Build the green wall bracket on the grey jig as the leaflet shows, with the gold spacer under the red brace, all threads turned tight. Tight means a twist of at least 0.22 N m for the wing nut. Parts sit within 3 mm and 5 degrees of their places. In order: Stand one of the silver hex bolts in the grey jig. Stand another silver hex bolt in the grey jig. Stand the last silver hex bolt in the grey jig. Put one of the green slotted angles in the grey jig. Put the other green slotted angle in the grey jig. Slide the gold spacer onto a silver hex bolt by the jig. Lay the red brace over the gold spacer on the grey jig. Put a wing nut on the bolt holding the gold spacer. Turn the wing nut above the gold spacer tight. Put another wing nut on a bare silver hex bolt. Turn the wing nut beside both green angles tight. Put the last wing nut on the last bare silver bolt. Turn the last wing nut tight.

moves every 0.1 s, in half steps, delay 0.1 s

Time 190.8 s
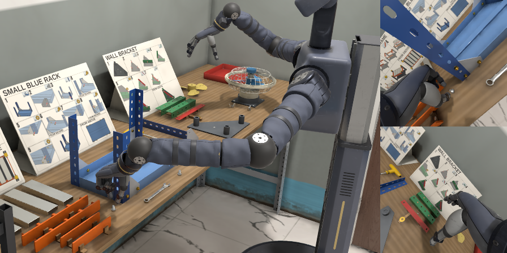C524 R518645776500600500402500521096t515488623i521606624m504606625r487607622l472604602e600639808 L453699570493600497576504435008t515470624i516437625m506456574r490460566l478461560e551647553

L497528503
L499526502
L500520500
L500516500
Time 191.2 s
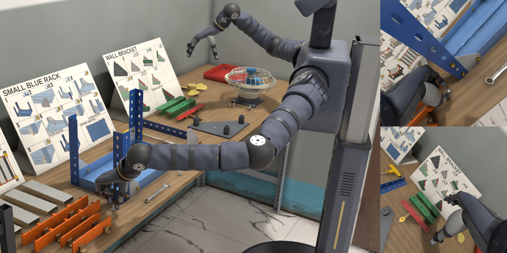C524 R518645776500600500402500521096t515488623i521606624m504606625r487607622l472604602e600639808 L452704570493600497576503435008t515470624i516437625m506456574r490460566l478461560e550649554

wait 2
L500500500
hold
Lt500496500i500503500
Lt500495500
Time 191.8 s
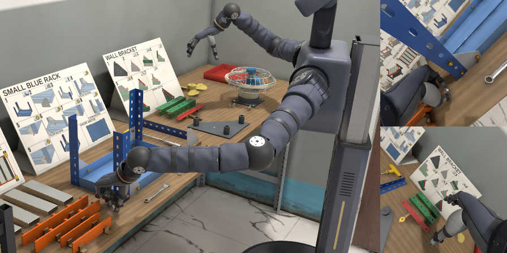C524 R518645776500600500402500521096t515488623i521606624m504606625r487607622l472604602e600639808 L452705570493600497576503435007t515470624i516438625m506456574r490460566l478461560e550650554

Lt500495500i500504500
Lt500496500i500504500
Lt500496500i500504500
Lt500496500i500504500
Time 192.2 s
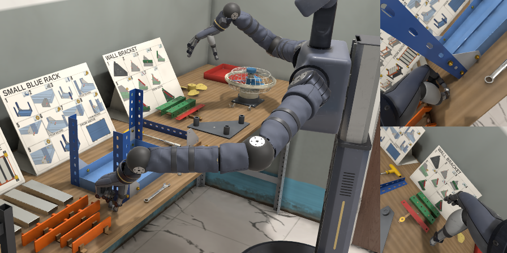C524 R518645776500600500402500521096t515488623i521606624m504606625r487607622l472604602e600639808 L452705570493600497576503435000t515464624i516442625m506457574r490460566l478461560e550650554

Lt500496500i501504500
Lt500498499i500502499
L500498500t501495498i501505498m500500497r500500498l501499498
L500492500500502500500r500500497
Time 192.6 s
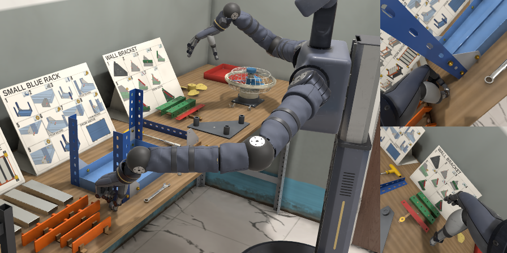C524 R518645776500600500402500521096t515488623i521606624m504606625r487607622l472604602e600639808 L452705570493600497576503435000t515463624i516444625m506456574r490460566l479461559e550650554

L500486500t501493498i501506498m500500497l501500497
L500482500m500500497r500500497l500500498
L500484500m500500497r500500497l500500498
Lt500494499m500500497l500500498
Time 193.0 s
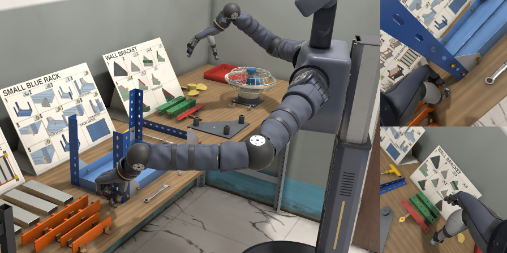C524 R518645776500600500402500521096t515488623i521606624m504606625r487607622l472604602e600639808 L452702570493600497575503434000t515462624i516444625m506456570r490460562l479460556e550649554

hold
Lm500500497r500499498l500499498
hold
L500496500
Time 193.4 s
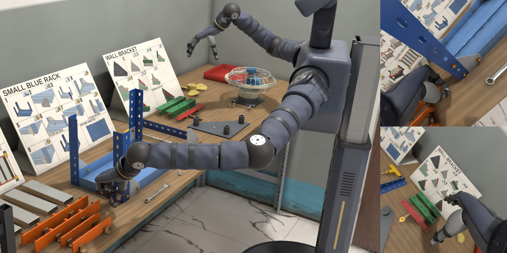C524 R518645776500600500402500521096t515488623i521606624m504606625r487607622l472604602e600639808 L452702570493600497575503434000t515462625i516444625m506456567r490459559l478460554e550649554

L500484500
L501468498
L503462500
L502460501
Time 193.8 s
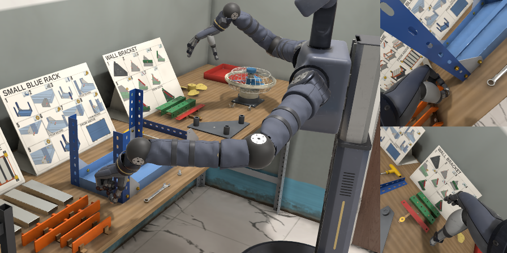C524 R518645776500600500402500521096t515488623i521606624m504606625r487607622l472604602e600639808 L452698570493600497575504434000t515462625i516444625m506456566r490459559l478459554e550647553

L499460502
L500456500
L500452500
L500446500
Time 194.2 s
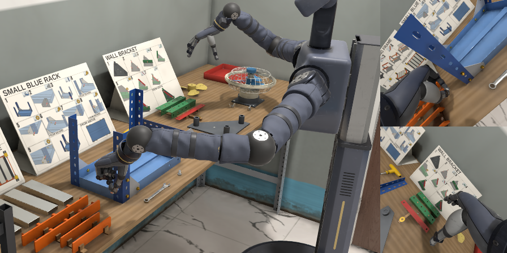C524 R518645776500600500402500521096t515488623i521606624m504606625r487607622l472604602e600639808 L452687570493600497575504434000t515462625i516444625m506456566r490459559l478459554e551644552

L501444498
L500444500
L500444500e496478499
L502444501
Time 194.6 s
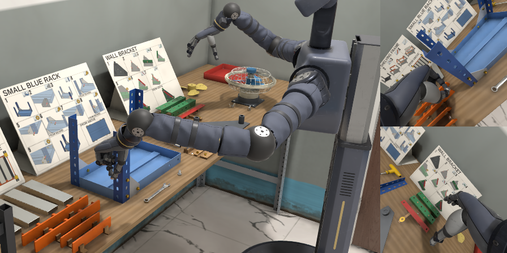C524 R518645776500600500402500521096t515488623i521606624m504606625r487607622l472604602e600639808 L452675570493600497575504434000t515462625i516444625m506456566r490459559l478459554e550640552

L502444501
L499446502
L500446500
L500444500
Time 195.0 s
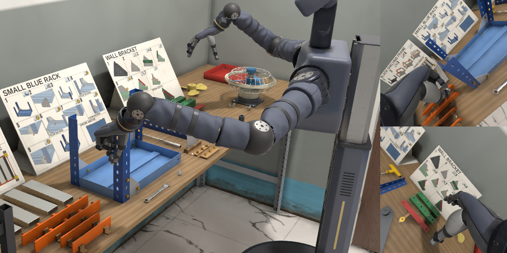C524 R518645776500600500402500521096t515488623i521606624m504606625r487607622l472604602e600639808 L452664570493600497575504434000t515462625i516444625m506456566r490459559l478459554e548637553

L500436500
L500426503
L505420512
L512420532
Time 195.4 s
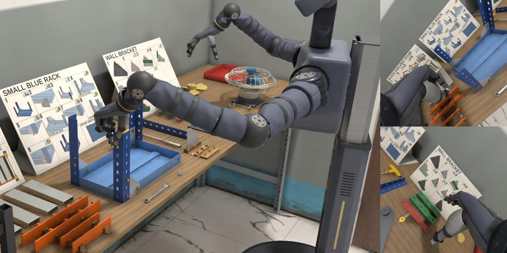C524 R518645776500600500402500521096t515488623i521606624m504606625r487607622l472604602e600639808 L453649571493600497575504434000t515462625i516444625m506456566r490459559l478459554e544632555

L525436566t502494498r500499500
L536456596e508494494
L542476612e509496492
L543486616
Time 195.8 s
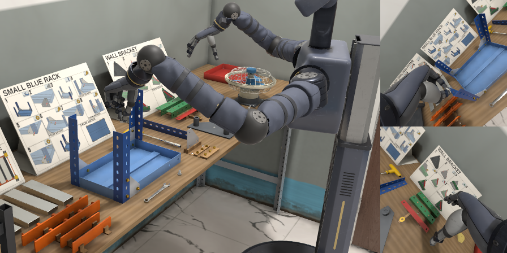C524 R518645776500600500402500521096t515488623i521606624m504606625r487607622l472604602e600639808 L459638589492600497575503434000t516462625i516444625m506456566r490458559l478459553e545630554

L545494617
L545498617
L545500617
L545500617500500500500
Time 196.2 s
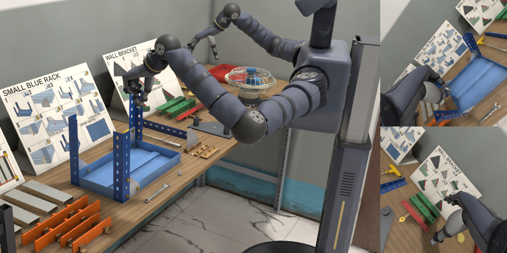C524 R518645776500600500402500521096t515488623i521606624m504606625r487607622l472604602e600639808 L468637611492600497575504434000t516462624i516444625m506456566r490458559l478459553e543631555

L543500616
L542498617
L544500618e455496546
L545500617
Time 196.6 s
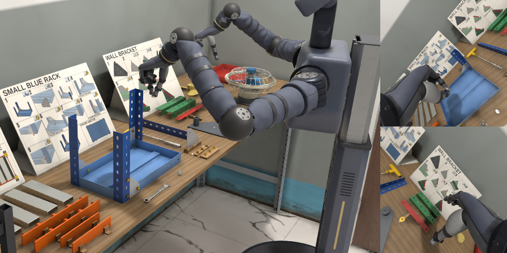C524 R518645776500600500402500522096t515488623i521606624m504606625r487607622l472604602e600639808 L478638639492600496575504434000t516462624i516444625m506456566r490458559l478459553e533632565

L543498616
L543500616
L545500617
L545500617
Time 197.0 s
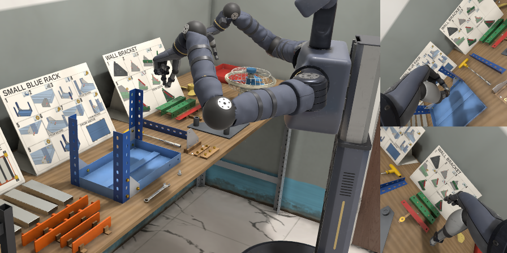C524 R518645776500600500402500521096t515488623i521606624m504606625r487607622l472604602e599639808 L488638664492600496575503434000t516462624i516444625m506456566r490458559l478459553e522630581

L545500617500502500500
L543500616
L543500616500500500500t500494498i501505499e472476604
L543500616
